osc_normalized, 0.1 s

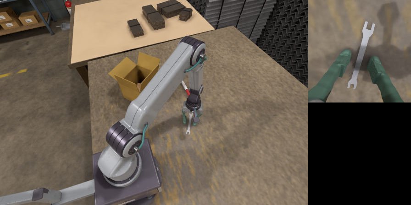R 177 -331 17, -14 8 -99, 52 86 0, 32. Camera -170 -102 741, 58 -10 -81, -28 -96 -9

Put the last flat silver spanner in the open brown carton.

[-0.001, 0.000, -0.009, 0.000, 0.000, 0.000, 0.35]
